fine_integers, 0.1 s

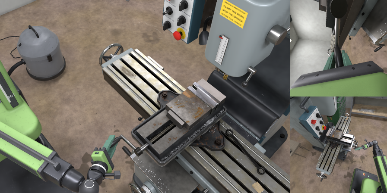R 452 404 925, -53 80 -27, 44 -1 -90, 26. Camera 995 102 2047, -45 40 -80, 65 76 1
45168,40413,92487,-16402,-8541,1486,2561

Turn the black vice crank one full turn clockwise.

44839,40381,96251,-15860,-6461,2548,2049
